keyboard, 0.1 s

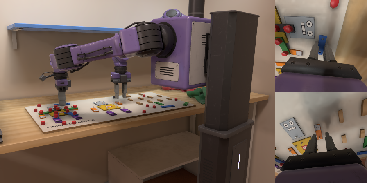R -84 270 1241, 0 100 0, 92 0 40, 30. L -377 300 1198, 0 100 0, -42 0 91, 21. Base. Camera 321, 0 19 98, 100 -1 0

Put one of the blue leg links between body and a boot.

R> d22 r2 q1 L> x21
